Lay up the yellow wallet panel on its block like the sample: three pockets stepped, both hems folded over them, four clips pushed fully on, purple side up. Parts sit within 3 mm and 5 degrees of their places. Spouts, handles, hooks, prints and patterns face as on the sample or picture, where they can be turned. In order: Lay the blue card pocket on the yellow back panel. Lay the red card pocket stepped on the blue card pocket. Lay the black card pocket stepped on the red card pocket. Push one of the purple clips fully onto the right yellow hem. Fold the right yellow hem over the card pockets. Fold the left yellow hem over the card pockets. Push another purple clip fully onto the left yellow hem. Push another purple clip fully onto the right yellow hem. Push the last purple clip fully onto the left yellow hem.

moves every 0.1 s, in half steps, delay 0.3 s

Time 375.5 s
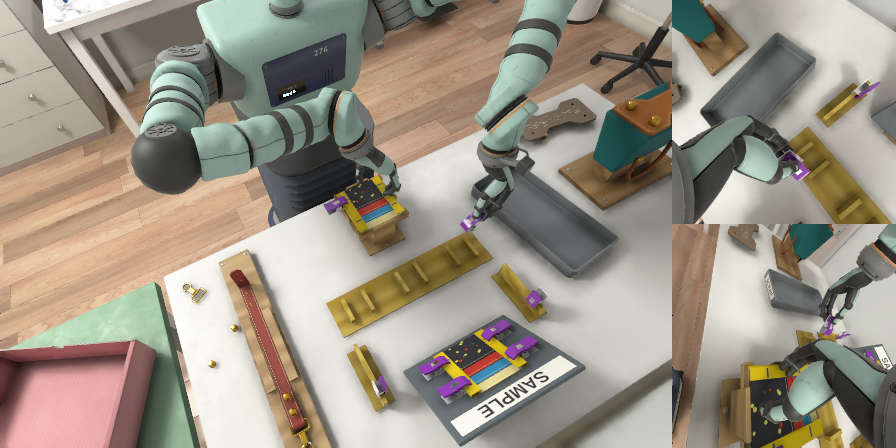C556 R502659380481598506593520469047t513509604i518569605m503569605e432589341 L550657358448571454434432470006t513468604i518450605m504449604e580576434

Ri500500501 L456516563480502542500
L450516561480502545500
Ri500501501 L447518558479500547500
L450520552479500544500
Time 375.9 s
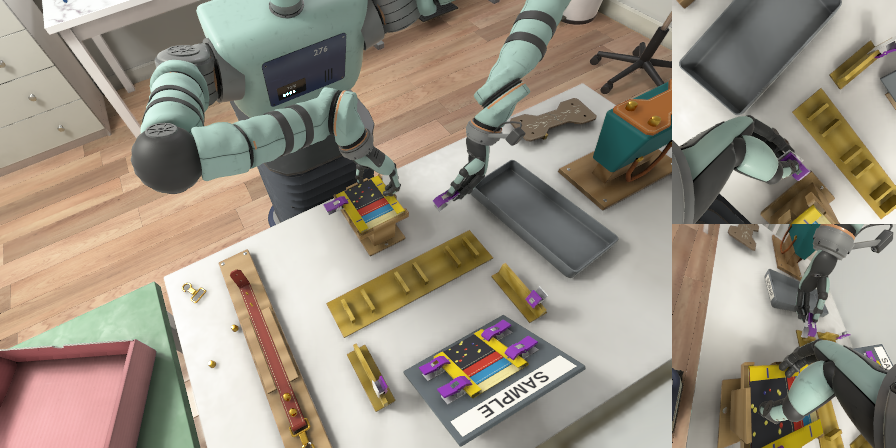C556 R502659380481598506593520469046t513509604i518569605m503568605e432590341 L541659373428542444460410483006t513468604i518450605m504449604e589585453

Rm501501501 L453520544480500540500
L459518535483500534500
Ri501501500 L467514527487500527500
L474510520490500518500
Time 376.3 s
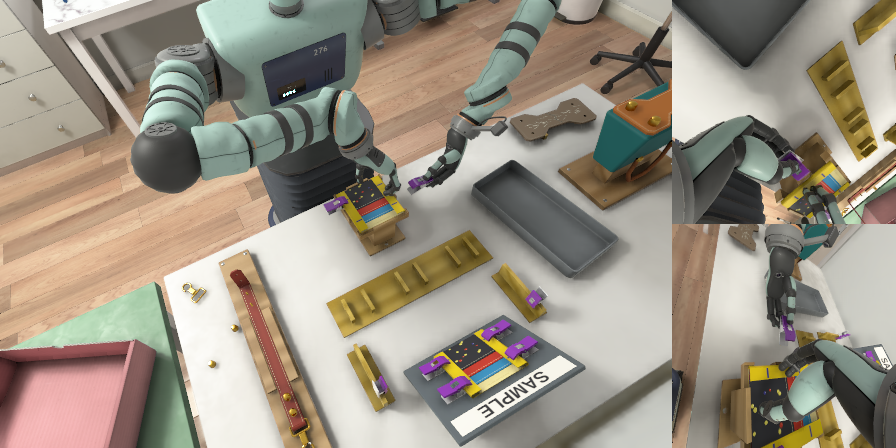C556 R502659380481598506593520469047t513509604i517569606m503569605e432590341 L530662385420507441492400498006t513468604i518450605m504449604e593596465

L482506513493500513500
Rm500501500 L491502506496500507500
L496498501
Ri500502500
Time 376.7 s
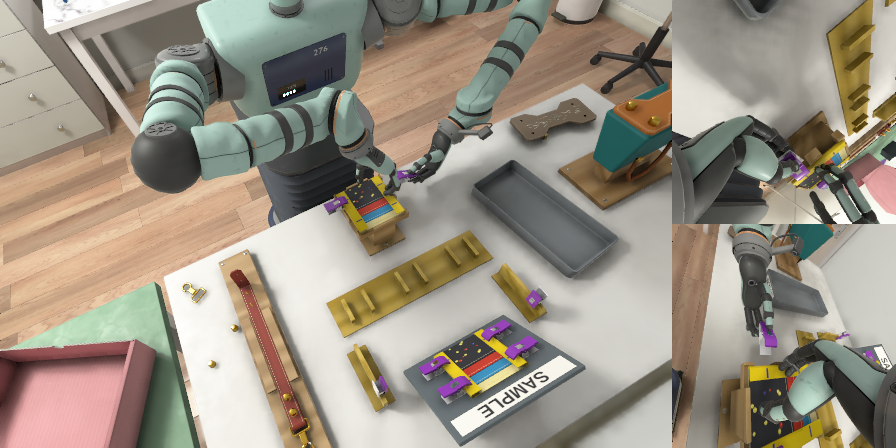C556 R502659380481598506593520469047t513509604i518568606m504569606e432590341 L523665391421485441513401508006t513468604i518450605m504449604e594612473

hold
Rm499501500
hold
L494498500
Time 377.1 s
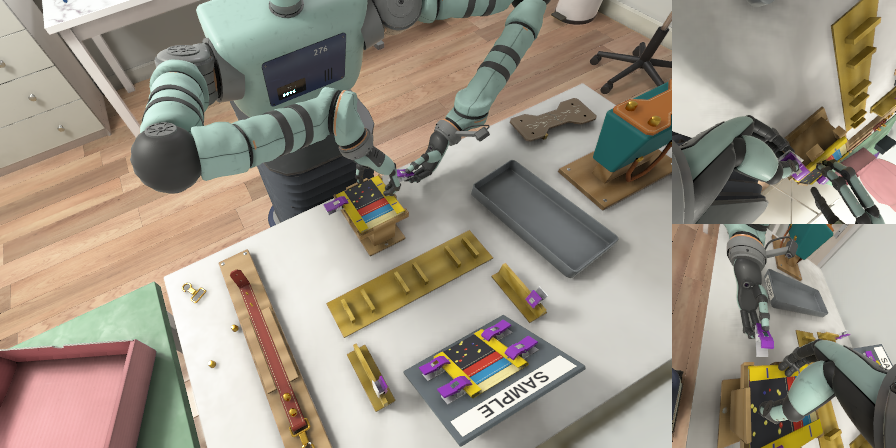C556 R502659380481598506593520469047t513509604i518569605m504569605e432590341 L522665391421481442516402510006t513468604i518450605m504449604e594615475

L492498497501498499500
L486498494503496497500e501498482
L479498493501496496500
L477498491501496496500
L476496490t503480491i499513495m500507498
L477494491
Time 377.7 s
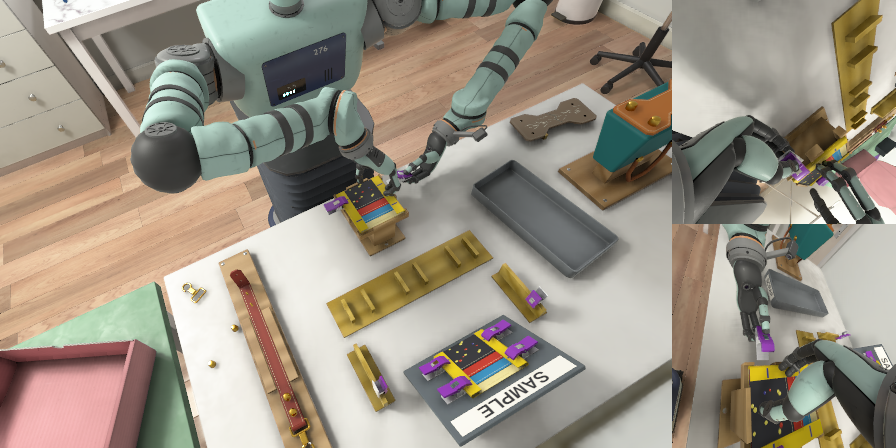C556 R502659380481598506593520469047t513509604i518569605m503570605e432589341 L520665391422482440515402510006t513468604i518450605m504449604e594614473

Rm501500500 L482496493
L487496496
L492496497
L493496499
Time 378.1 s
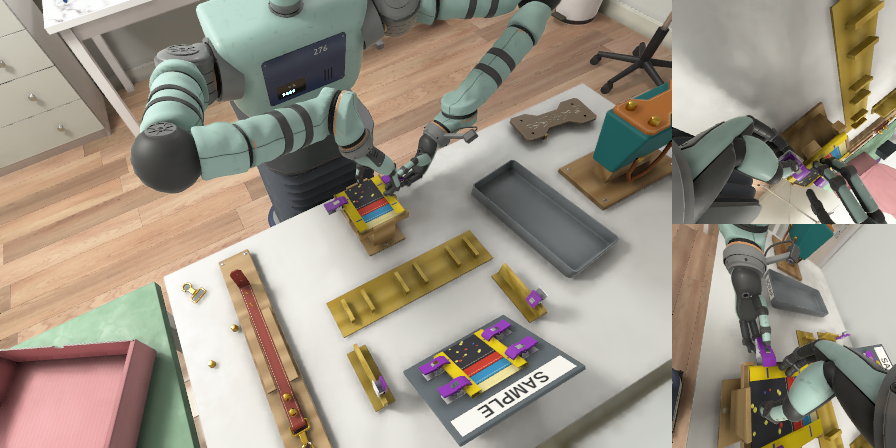C556 R502659380481598506593520469047t513509604i518569605m503570605e432589341 L516665388423484439513401509006t513468604i518449605m504449605e595611464

Rm499500500
hold
hold
L499496501t501490497i500507498m500503499
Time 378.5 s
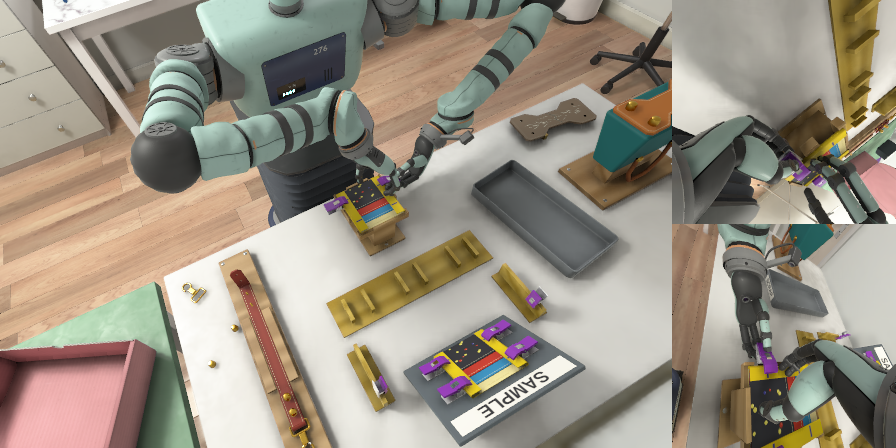C556 R502659380481598506593520469047t513509604i518569605m504570605e432589341 L514665388422484439513401509006t514468604i517449605m504449605e594610461

Ri500502499 Lt500501500i500501500m500501500
Li500499500m500499500
Rm500499500 L497496500t500501500i500499500m500498500
Lt500499499i500499499m500498499
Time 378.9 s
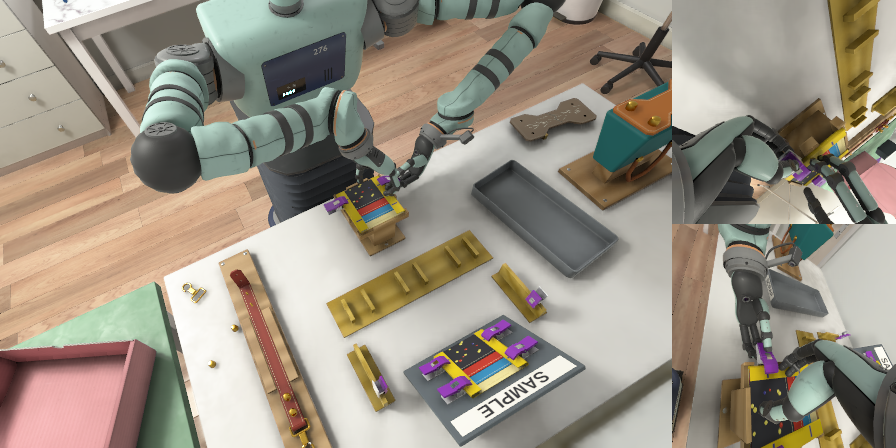C556 R502659380481598506593520469047t513509604i518569605m503569605e432589341 L514664388422484439513401509007t514469604i518449605m504449605e594610461

R496498501i499501501 L496496501t500500499i500498499m500498499
R496492501 Lt500508499i500491499m500492499
R497486500 L499496501t500516500i500484500m500487500
R499478493500504503500i500499500m500501500 L503496503t499522499i500485500m500487500
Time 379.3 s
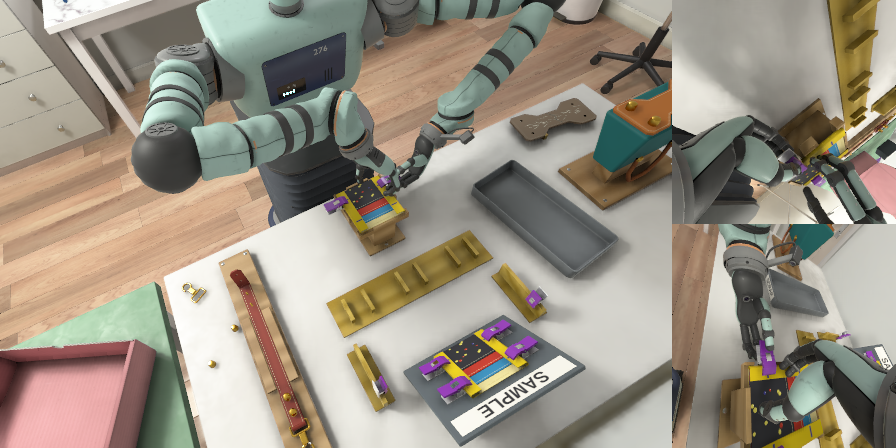C556 R502659380481598506593520469048t513509604i518570604m503569605e432590341 L514664387423484439513401509015t513473605i518446605m504446605e594610461

R499474484501512504500i501498500 L508496506t499513500i500492500
R499476470503524508500 L518494507503500497500t499505500i500498500
R496482456503534511500 L530492504509500494500
R496488439503542514500 L542486492517502489500
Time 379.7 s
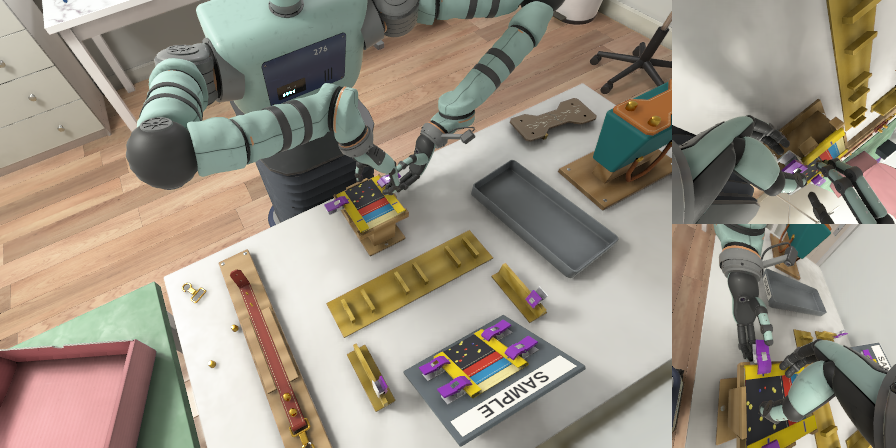C556 R502656379480598507592522467048t513509604i517571605m503569605e431587342 L515664388423484439513401509044t513489604i518431605m504433605e594610462

R495496429504548516500 L552478479526502483500e493432487
R495500424506552517500 L558472462534502478500
R495500424504554516500 L560470449541502470500
R493500425503554517500 L560470438540504463500
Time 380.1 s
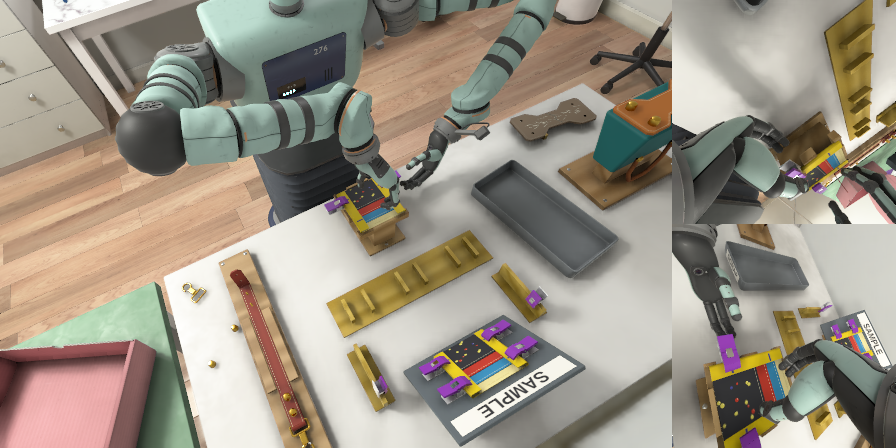C556 R502653366473595518573533440047t513509604i518569605m503569605e430582344 L525662386421498438505400497047t512491604i518431605m503431605e594599465

R493500425503552517500 L557474430534506458500
R493500425500552511500 L554480424527508453500
R492500429496552507500 L551486418524508451500
R490500431489550503500 L546486418521508451500e442462388
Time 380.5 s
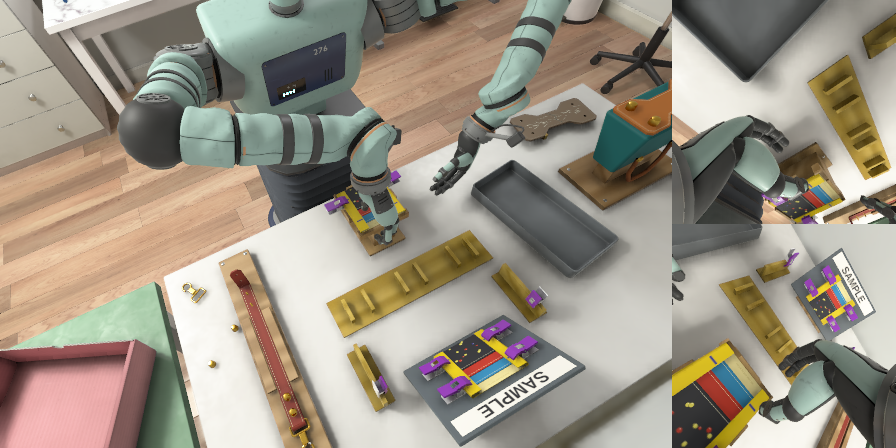C556 R501654351471590532543542420047t513510604i518569605m503569605e432580345 L537658376423530444483405472047t512491604i518431605m504431605e591588456

R490502433482550496500 L543488421520508452500
R490502436476550493500 L540490424519508453500
R492500438475548491500 L537492429517508455500
R492502441475546491500 L533494434516506456500
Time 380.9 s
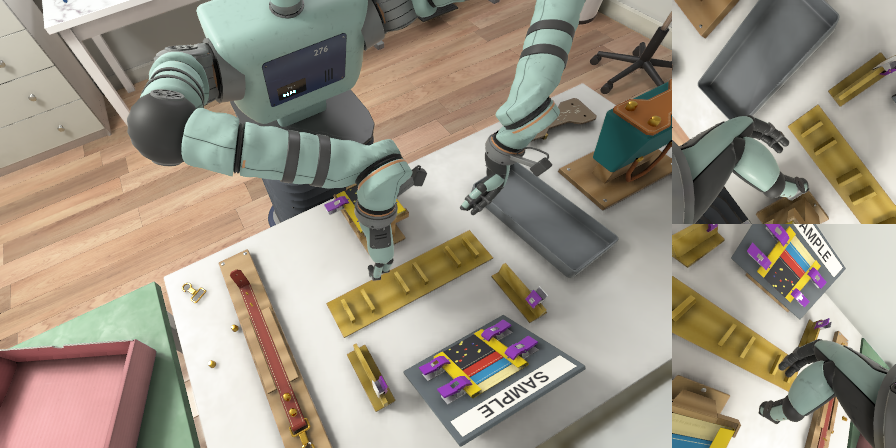C556 R500655335482591538507539408047t513510604i518569605m503569605e435580346 L549657358437565457450424458047t512491604i518431605m504431605e582579436

R492502443476546490500 L530496436511504455500
R493500445476544490500 L527500436509504452500
R495500449477542491500 L524502439504504451500
R495502449479540493500 L521506445502504451500
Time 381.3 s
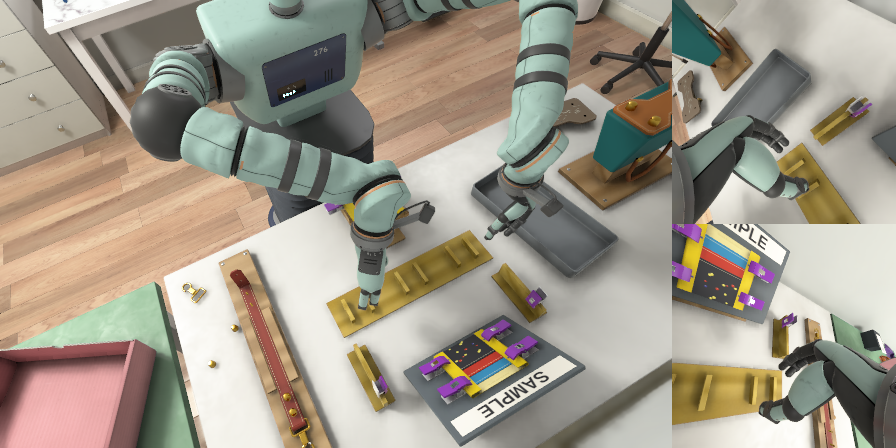C556 R499656321500597524474523406047t513510604i518569605m503569605e436578347 L559656343460587470427450453047t512491604i518431605m504431605e568577416

R495502449479540493500 L517508452499504453500
R495502449477542491500 L511508463496502462500
R496502448475544491500 L507506473494502469500
R496502450476542493500 L504504482497502477500
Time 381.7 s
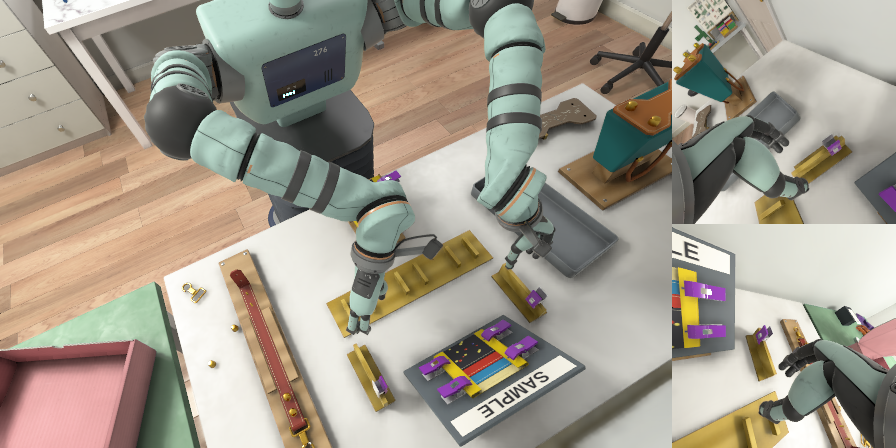C556 R498657308511599506446511417047t513510604i518569605m503569605e440579348 L566657330493596474413481454047t512491604i518431605m504431605e552582402

R496502453479538493500 L503504489499502484500
R497502460482532493500
R497500469486526494500 L499498501
R497500480490520496500
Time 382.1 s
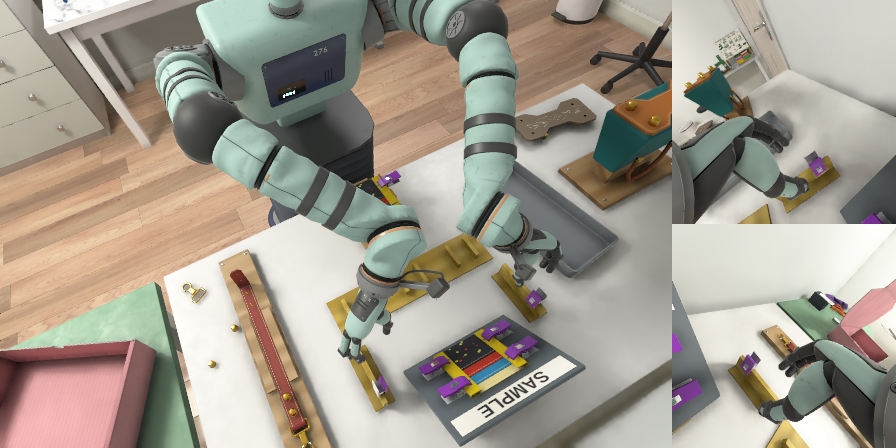C556 R497658294516597483420502440047t513510604i518569605m503569605e449585349 L569659324513595472411499455047t512491604i518431605m504431605e543589396

R497498489493512499500
R496498496496506499500
hold
hold
